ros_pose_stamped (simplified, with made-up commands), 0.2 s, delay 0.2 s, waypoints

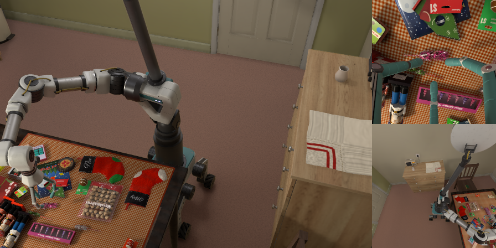R 692 -242 818, 0 0 -100, 8 100 0, 49, tips 0 -31 200, 27 15 200, -27 15 199. Base. Camera 1257 700 2228, -62 -29 -72, -42 91 -1
pose: {position: {x: 0.6921, y: -0.2424, z: 0.8182}, orientation: {x: -0.041, y: -0.999, z: 0.000, w: 0.002}}
gripper: {position: 0.0490}
thumb: {thumb_x: 0.0000, thumb_y: -0.0309, thumb_z: 0.1998}
index: {index_x: 0.0268, index_y: 0.0154, index_z: 0.1998}
middle: {middle_x: -0.0268, middle_y: 0.0155, middle_z: 0.1994}
base: {forward: 0.0000, left: 0.0000, turn_left: 0.000}

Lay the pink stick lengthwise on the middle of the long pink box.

pose: {position: {x: 0.6762, y: -0.2501, z: 0.7774}, orientation: {x: -0.038, y: -0.999, z: 0.002, w: 0.000}}
gripper: {position: 0.0491}
thumb: {thumb_x: 0.0000, thumb_y: -0.0310, thumb_z: 0.1999}
index: {index_x: 0.0271, index_y: 0.0155, index_z: 0.1999}
middle: {middle_x: -0.0270, middle_y: 0.0155, middle_z: 0.1998}
